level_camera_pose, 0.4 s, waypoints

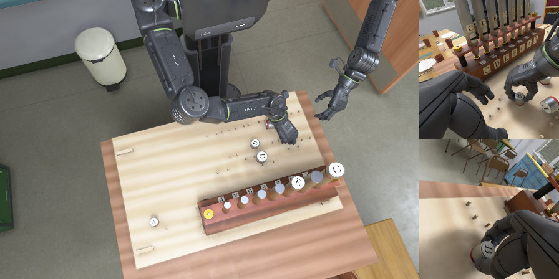R 274 1098 395, 0 100 0, 72 0 -69, 18, tips 13 24 104, 20 55 105, 5 54 105, -8 34 49, -18 33 44. L 369 989 461, -48 88 4, 4 -2 100, 45, tips 12 -10 104, 20 -68 105, 5 -68 105, -9 -34 55, -18 -33 50. Base. Camera 1133, -1 94 33, 100 1 0
R568775349500600500572500431018t500500500i500500500m500500500r500500500l500500500 L592747365452588504504498600045t500500500i500500500m500500500r500500500l500500500 B500500500

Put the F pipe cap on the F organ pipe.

R564763348500600500572500431004t501518494i499490497m500491497r499501499l500501499 L588749365447584504503497600045t500501500i500499500
